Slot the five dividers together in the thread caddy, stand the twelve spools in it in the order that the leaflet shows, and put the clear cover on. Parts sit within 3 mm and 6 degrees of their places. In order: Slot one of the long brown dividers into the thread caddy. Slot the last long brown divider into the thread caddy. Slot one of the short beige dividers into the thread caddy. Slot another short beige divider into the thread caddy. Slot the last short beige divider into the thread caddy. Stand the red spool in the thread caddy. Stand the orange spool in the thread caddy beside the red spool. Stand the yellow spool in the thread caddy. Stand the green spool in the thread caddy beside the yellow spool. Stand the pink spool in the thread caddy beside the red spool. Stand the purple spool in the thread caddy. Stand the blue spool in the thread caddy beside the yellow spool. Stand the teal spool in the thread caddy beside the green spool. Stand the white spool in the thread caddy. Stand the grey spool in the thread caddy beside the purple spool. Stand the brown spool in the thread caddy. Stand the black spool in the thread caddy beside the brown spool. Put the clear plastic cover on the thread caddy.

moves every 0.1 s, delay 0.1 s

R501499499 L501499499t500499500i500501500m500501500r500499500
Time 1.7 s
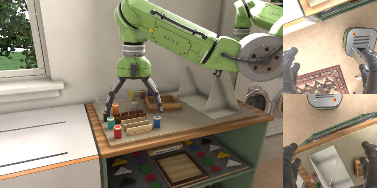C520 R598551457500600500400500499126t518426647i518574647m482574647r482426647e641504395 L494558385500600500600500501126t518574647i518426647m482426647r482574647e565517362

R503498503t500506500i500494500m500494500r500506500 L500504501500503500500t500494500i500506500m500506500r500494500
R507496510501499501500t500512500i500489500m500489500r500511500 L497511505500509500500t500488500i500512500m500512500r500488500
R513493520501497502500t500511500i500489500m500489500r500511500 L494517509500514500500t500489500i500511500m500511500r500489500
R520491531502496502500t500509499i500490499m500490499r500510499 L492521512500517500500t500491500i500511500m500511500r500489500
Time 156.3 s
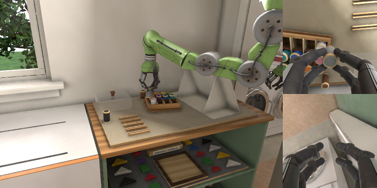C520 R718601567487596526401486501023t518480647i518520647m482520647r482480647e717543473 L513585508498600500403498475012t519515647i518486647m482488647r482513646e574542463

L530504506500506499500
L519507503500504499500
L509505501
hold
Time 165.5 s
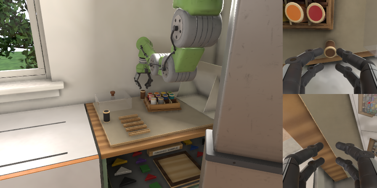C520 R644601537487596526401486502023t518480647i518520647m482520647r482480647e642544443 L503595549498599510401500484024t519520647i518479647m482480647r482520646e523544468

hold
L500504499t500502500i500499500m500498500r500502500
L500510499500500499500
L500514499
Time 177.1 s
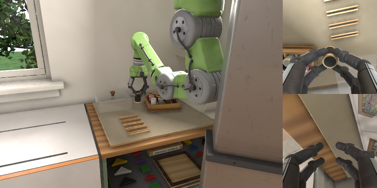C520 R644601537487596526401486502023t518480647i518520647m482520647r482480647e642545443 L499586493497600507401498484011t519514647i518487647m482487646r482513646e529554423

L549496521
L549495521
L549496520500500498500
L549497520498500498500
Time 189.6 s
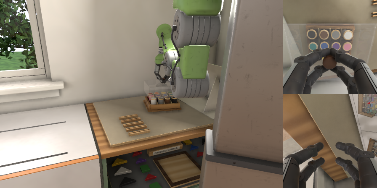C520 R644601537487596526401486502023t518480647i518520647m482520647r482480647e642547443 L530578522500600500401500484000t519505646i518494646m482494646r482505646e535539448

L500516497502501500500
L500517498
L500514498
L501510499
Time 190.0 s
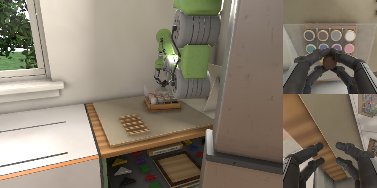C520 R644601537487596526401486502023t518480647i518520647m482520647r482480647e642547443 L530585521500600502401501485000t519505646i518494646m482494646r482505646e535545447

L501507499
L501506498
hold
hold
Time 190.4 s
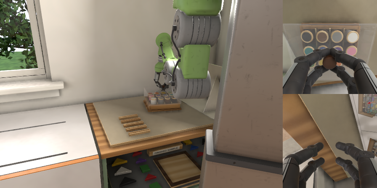C520 R644601537487596526401486502023t518480647i518520647m482520647r482480647e642547443 L530589521500600502401500485000t519505646i518494646m482494646r482505646e536548446

hold
L500503499
L500507499
L501509499
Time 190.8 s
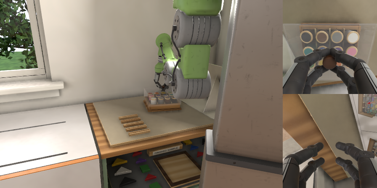C520 R644601537487596526401486502023t518480647i518520647m482520647r482480647e642547443 L530590521500600502401500485000t519505646i518494646m482494646r482505646e536549446

L501508499
L501507498
L500504498
L500502498
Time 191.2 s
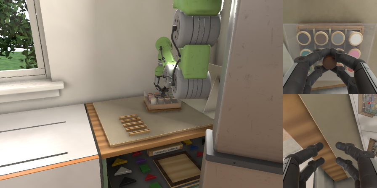C520 R644601537487596526401486502023t518480647i518520647m482520647r482480647e642547443 L530594521500600502401500485000t519505646i518494646m482494646r482505646e536552446

hold
L501499499
hold
Li500516492
Lt500499498i500505496m500505496r500495496
Lt500518501i500484500m500484500r500516500
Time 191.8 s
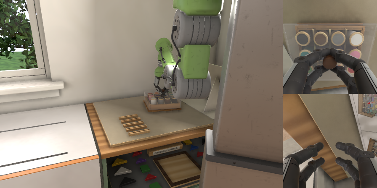C520 R644601537487596526401486502023t518480647i518520647m482520647r482480647e642547443 L530595521500600502401500485000t519505646i518494646m482495646r482505646e536552446

Lt500525501i500469501m500469501r500531501
Lt500524501i500468501m500470501r500530501
L500499498t499523499i500480500r500520500
Lt500514499
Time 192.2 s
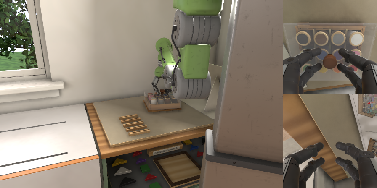C520 R644601537487596526401486502023t518480647i518520647m482520647r482480647e642547443 L530595522500600502401500485042t519528647i518470647m482470647r482530647e536552446

L500498499t500505500m500497500
L500496499t500498500
L501493499
L501490498
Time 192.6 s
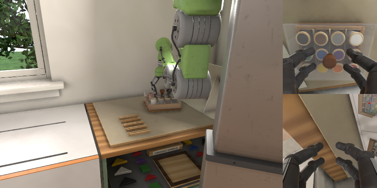C520 R644601537487596526401486502023t518480647i518520647m482520647r482480647e642547443 L530594521500600502401501485062t519540646i518462646m482462647r482538646e536552446

L500484498
L498480499
L489479503
L478480508
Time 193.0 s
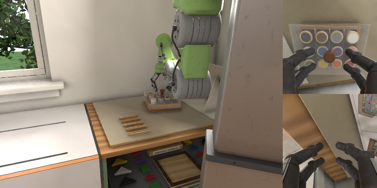C520 R644601537487596526401486502023t518480647i518520647m482520647r482480647e642547443 L530589521500600502401501485060t518538646i518462646m482462647r482538646e535548446

Re500500502 L467480512e486479516
Re500501502 L460481514e483478519
Re500501502 L457479514e480478520
Re500501502 L457479514e479478521
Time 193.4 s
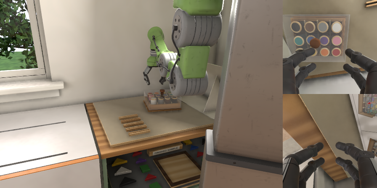C520 R644601537487596527401486502023t518480647i518520647m482520647r482480647e642547443 L517581526501600501401501485060t518538646i518462646m482462647r482538646e530540452

L460479513
L464481511
L473485508
L483490505
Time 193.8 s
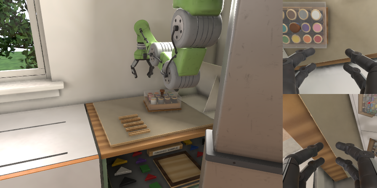C520 R644601537487596527401486502023t518480647i518520647m482520647r482480647e642548443 L500573533501600501401501485060t518538646i518462646m482462647r482538646e521531460

L492494502
hold
hold
hold
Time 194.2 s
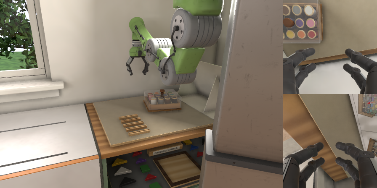C520 R644601537487596527401486502023t518480647i518520647m482520647r482480647e642548443 L495570534501600501401501485060t518538646i518462646m482462647r482538646e519528463

hold
hold
hold
hold
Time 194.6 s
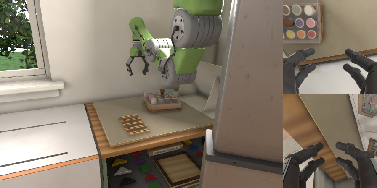C520 R644601537487596526401486502023t518480647i518520647m482520647r482480647e642548443 L495570534500600502401501485060t518538646i518462646m482462647r482538646e519528463

hold
hold
hold
hold
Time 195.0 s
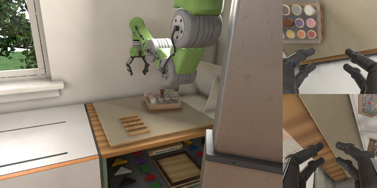C520 R644601537487596526401486502023t518480647i518520647m482520647r482480647e642548443 L495570534500600502401500485060t518538646i518462646m482462647r482538646e519528463

done
